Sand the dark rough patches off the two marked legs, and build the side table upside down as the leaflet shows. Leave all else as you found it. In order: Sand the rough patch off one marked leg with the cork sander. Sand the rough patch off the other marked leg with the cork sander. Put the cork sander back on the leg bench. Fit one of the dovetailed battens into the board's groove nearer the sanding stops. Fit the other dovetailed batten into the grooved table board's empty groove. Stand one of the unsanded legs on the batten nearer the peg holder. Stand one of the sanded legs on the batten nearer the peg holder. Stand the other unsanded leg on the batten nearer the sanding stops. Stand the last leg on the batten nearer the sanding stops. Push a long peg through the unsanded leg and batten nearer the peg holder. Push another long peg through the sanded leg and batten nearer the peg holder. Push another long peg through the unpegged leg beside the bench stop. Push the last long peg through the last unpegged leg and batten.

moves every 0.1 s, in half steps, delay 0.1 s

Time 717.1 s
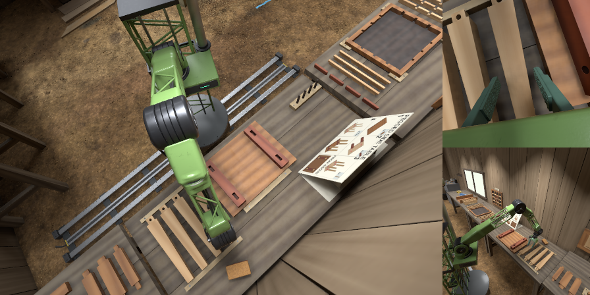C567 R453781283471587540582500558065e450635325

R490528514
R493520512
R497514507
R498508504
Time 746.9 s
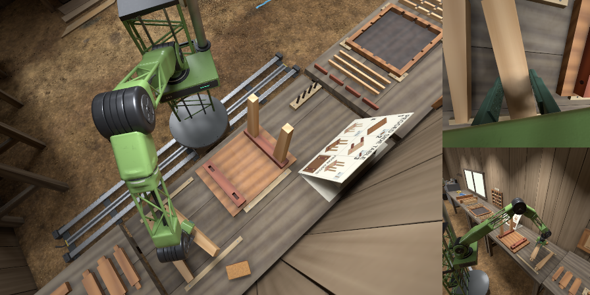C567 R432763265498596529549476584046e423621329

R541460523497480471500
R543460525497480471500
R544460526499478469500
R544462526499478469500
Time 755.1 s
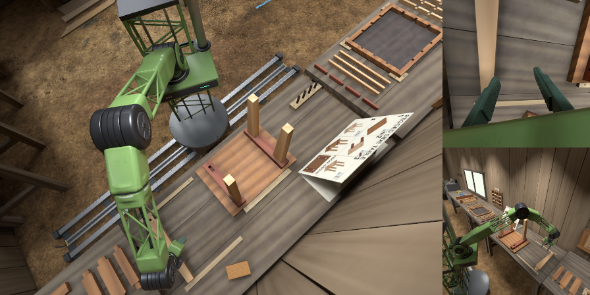C567 R422759245496595530552476582065e418633320

R456536476503520529500
R458538480501520531500
R461538485503520529500
R467534493503518527500
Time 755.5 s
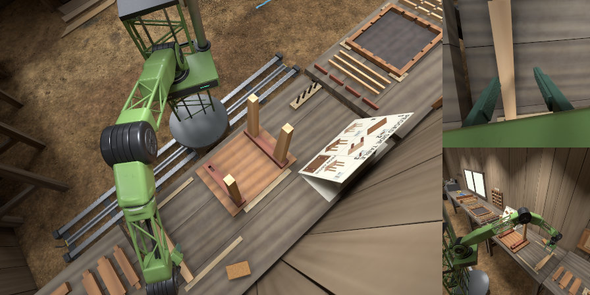C567 R413767240480592534568489572065e418644314

R475530498502514521500
R484522501500508514500
R489512502501504509500
R497508502
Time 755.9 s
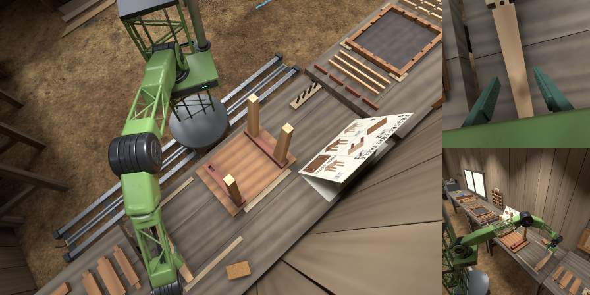C567 R407773239469587538577499564065e419653310

hold
hold
hold
R497506502
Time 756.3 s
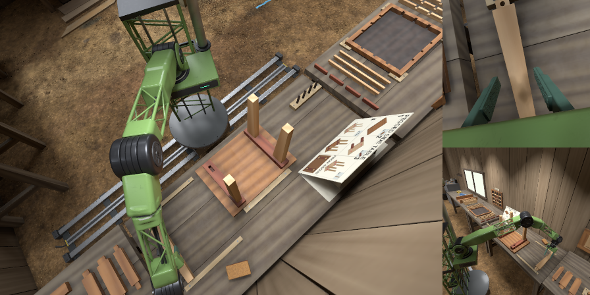C567 R407774239468587539577500564065e419654310

R494514506
R492526513
R489534517
R488536518500502500500
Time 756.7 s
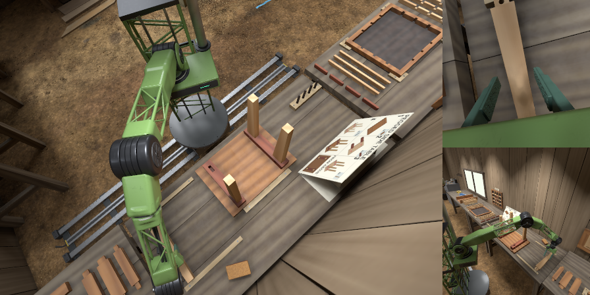C567 R405779241468587539577500564065e419655309

R488536518
R488532515
R490526511
R494516506
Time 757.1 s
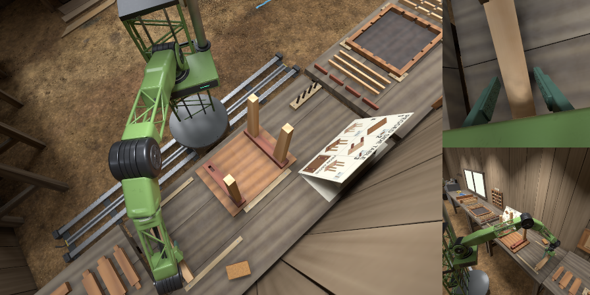C567 R403786244469587539578500563065e417656308

R496510505
hold
hold
R500500500500500500460
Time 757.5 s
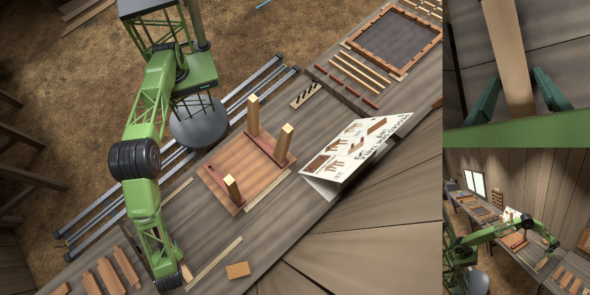C567 R402788245469587539578500563065e416657308

R500500500500500500460
R500502500500500500460
R500502500500500500460
R500500500500500500490
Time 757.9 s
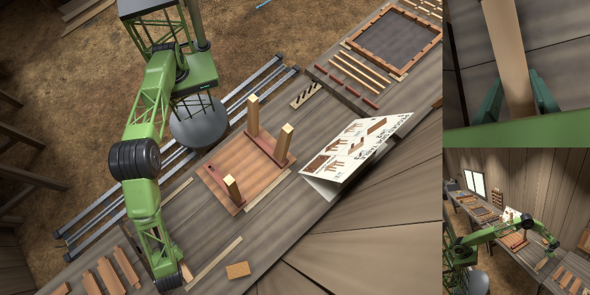C567 R402788245469587539578500563046e416657308

R500500500500500500490
R500500500500500500490
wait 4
R500494500
R500484500
R502470503498496497500
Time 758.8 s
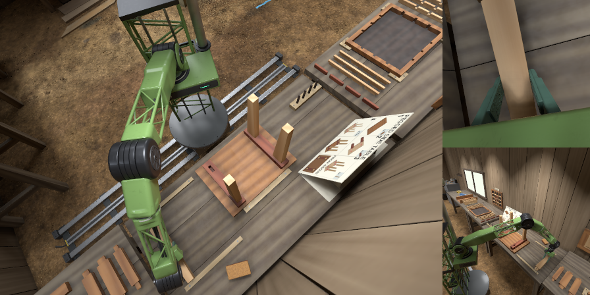C567 R402787245469587539578500563046e416657308

R507458507499494491500
R512444514498490487500
R516444521500486481500
R524444532498482475500
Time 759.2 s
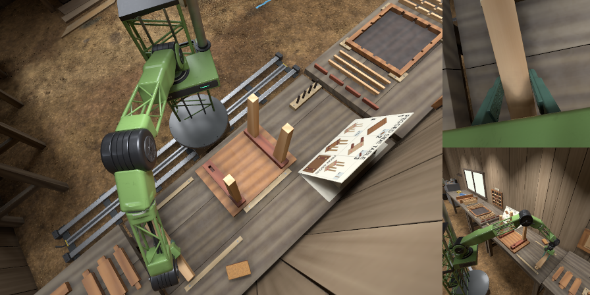C567 R404778248473589536573495568046e416648312

R528450539499480472500
R530452545497480471500
R532456546497480471500
R533456550499480469500
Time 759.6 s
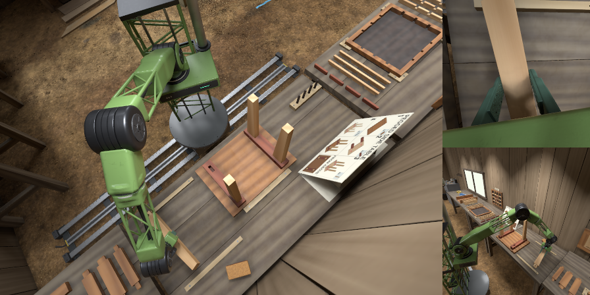C567 R410768256488594531560482578046e414632321

R536458551499480469500
R536460551497480471500
R534460552499480472500
R535460554500480471500
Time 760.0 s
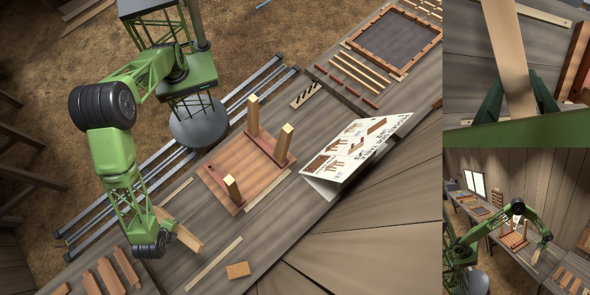C567 R417759268504596528541473587046e412618330

R535460554499480469500
R535460554497478471500
R535462556497478471500
R535462556499480469500
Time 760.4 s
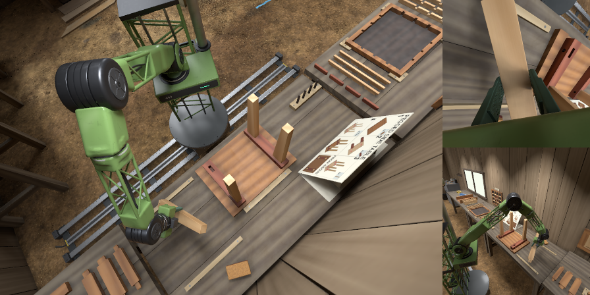C567 R425751279521594528520468593046e410607339

R535462556499480469500
R535462556499480469500
R536462558499478469500
R536462558497478471500
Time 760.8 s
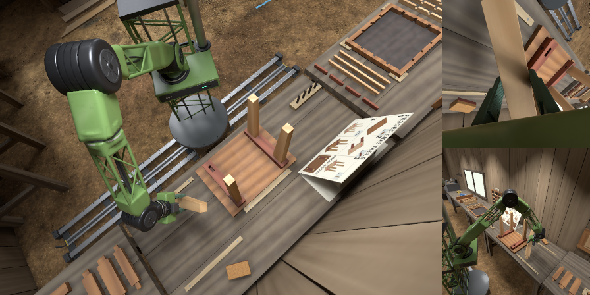C567 R433743292537588531498468595046e408600346

R536462558497480471500
R534462559500480471500
R534464559500478471500
R535466561499478469500
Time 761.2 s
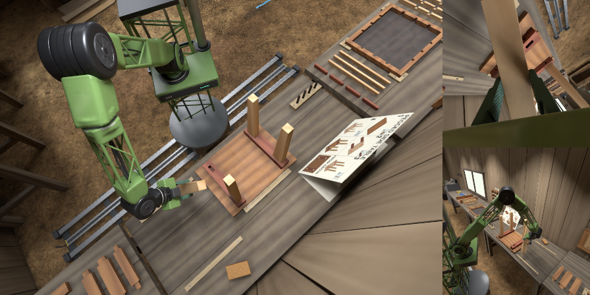C567 R440735304550579535477473593046e408594352

R535464561499478469500
R533466562499478469500
R533468562499478469500
R534470563499478469500
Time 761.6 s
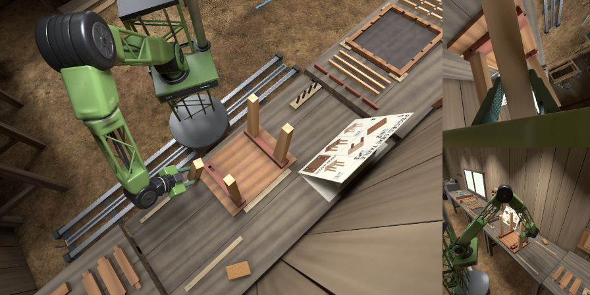C567 R448728318560567543457482588046e408590356

R533472562497480471500
R530482557499480472500
R524492551499482477500
R519502536500486481500
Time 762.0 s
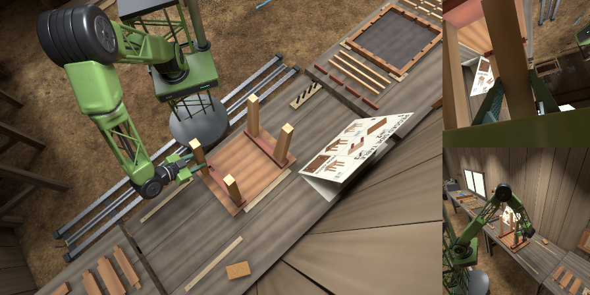C567 R454723331566555551442495581046e410589358

R512504526501490487500
R505506511
R502504503501498497500
hold
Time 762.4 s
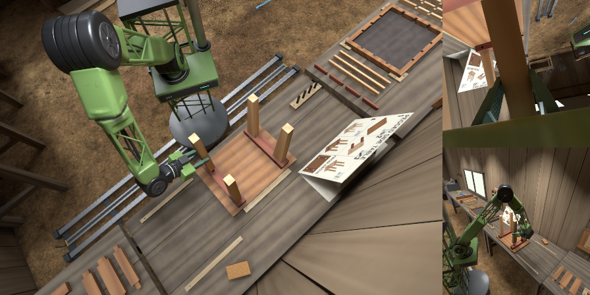C567 R457724335567550555437499577046e412591356

hold
hold
R500502500
R500506500
R500510500
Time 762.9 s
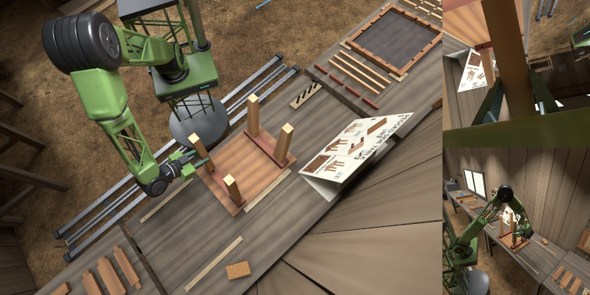C567 R457725335567550555437500577046e412591355

R499514498
R499518498
R498520501
R498522501
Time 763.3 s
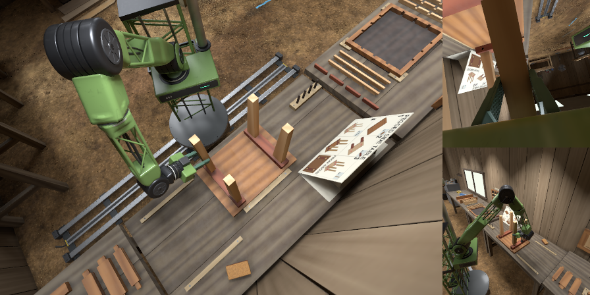C567 R457728335567550555437500577046e412593353

R500526500
R500528500
R500528500
R500522500
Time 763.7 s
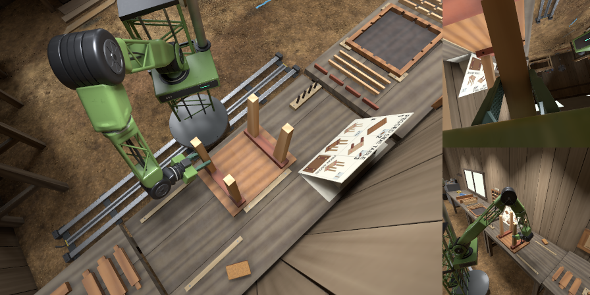C567 R457734335567550555436500577046e412597349

R500518500
R500512500
hold
R500508500
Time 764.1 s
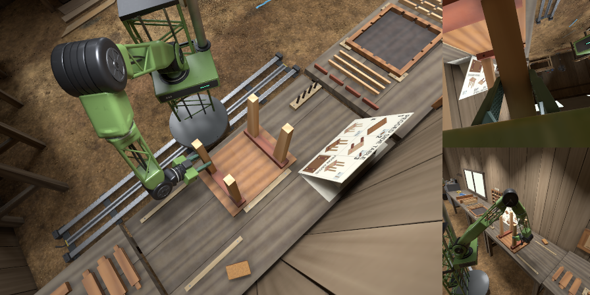C567 R457737335567549555437500577046e412600346

hold
hold
R500504500499500503519
R500502500
hold
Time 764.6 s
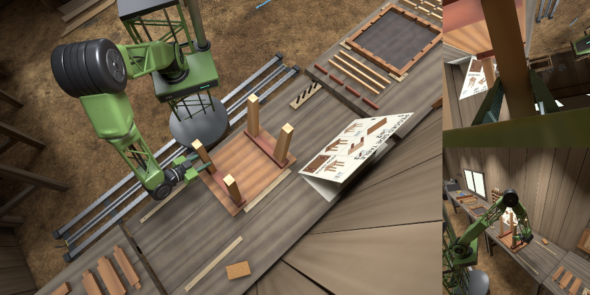C567 R457738335567549555437499577048e412600346

hold
R500498500
hold
hold
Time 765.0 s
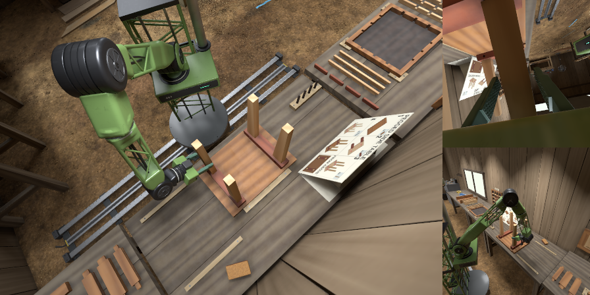C567 R457737335567550555437499577065e412600346

hold
hold
hold
hold
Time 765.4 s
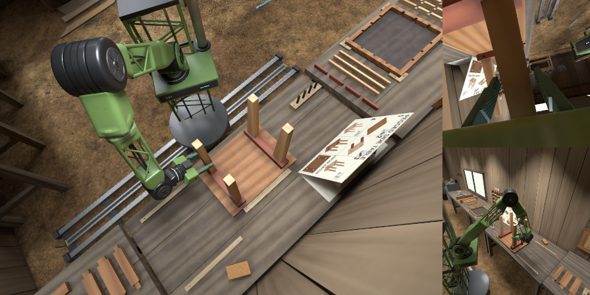C567 R457737335567550555437499577065e412600346

hold
hold
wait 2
R495496496
R486492490
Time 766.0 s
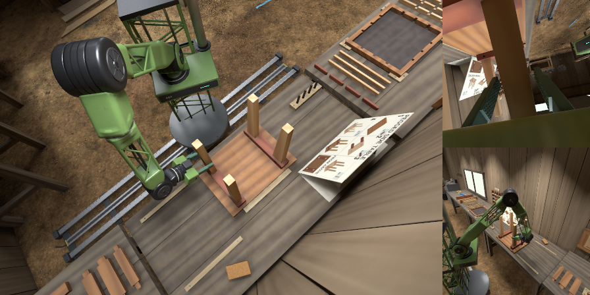C567 R457737335567550555437499577065e412600346

R476484482497498499500
R469476475496498498500
R462470468489496495500
R459466463484492494500
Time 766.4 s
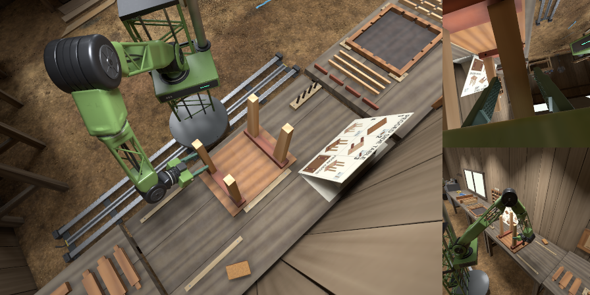C567 R451733331567551555436502577065e409598348

R463460465476488492500
R469456468470486491500
R477450472469484489500
R485446474469484489466
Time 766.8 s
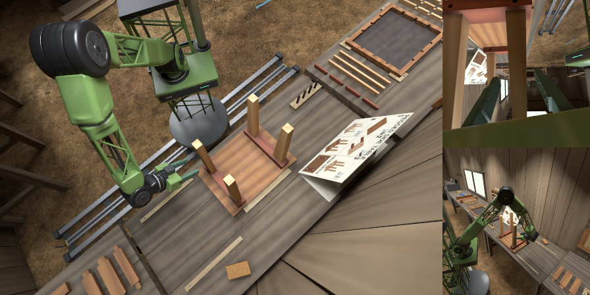C567 R443724323565557551430520568065e404593354

R493444478469484489500
R502442482469484489500
R511442488469486489500
R516440492468486488500
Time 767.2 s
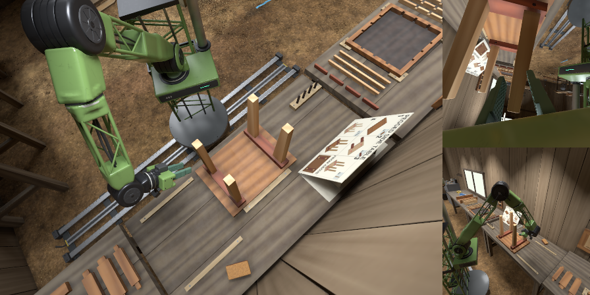C567 R442712318564563544425541552032e404585364

R522440493468484488500
R527444494466484489500
R533446500467486490500
R535448503469486489500
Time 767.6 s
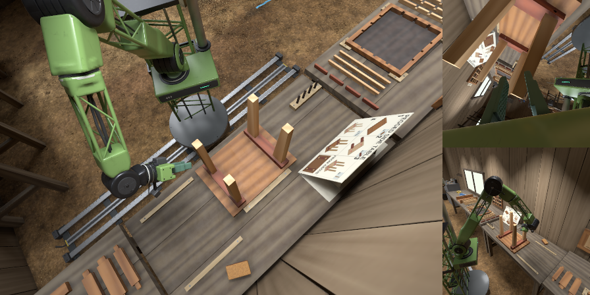C567 R448699317565567536424558530031e406576376

R540452503468484488500
R545454504468484488500
R549456509469486489500
R549462509469486489500
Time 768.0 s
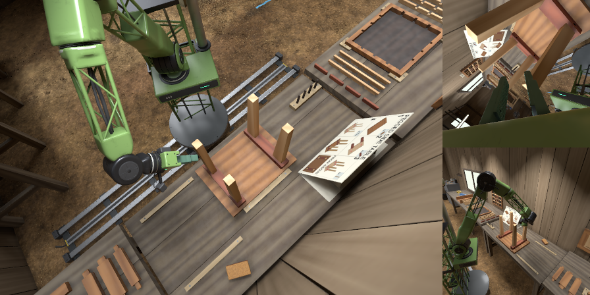C567 R457688318567569527427569506031e410570387

R546466508472486490500
R540474507477488491500
R530484506484492494500
R519492504489496495500
